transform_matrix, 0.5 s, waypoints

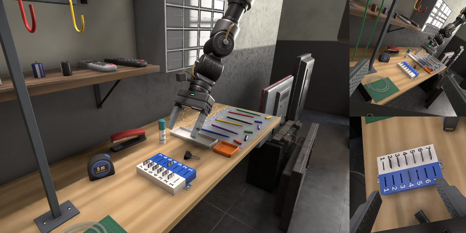R 300 -470 125, 44 43 -79, 70 -71 1, 81. L 551 111 323, -13 -99 -10, -97 10 23, 110. Camera 360 99 395, -6 -93 -37, -100 7 -1
right matrix: 0.558 0.704 0.439 0.300 0.558 -0.710 0.429 -0.470 0.614 0.005 -0.790 0.125; gripper: 0.081
left matrix: 0.220 -0.967 -0.129 0.551 -0.129 0.102 -0.986 0.111 0.967 0.233 -0.102 0.323; gripper: 0.110

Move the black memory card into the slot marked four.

right matrix: 0.557 0.704 0.440 0.299 0.553 -0.710 0.436 -0.472 0.619 0.001 -0.785 0.127; gripper: 0.110
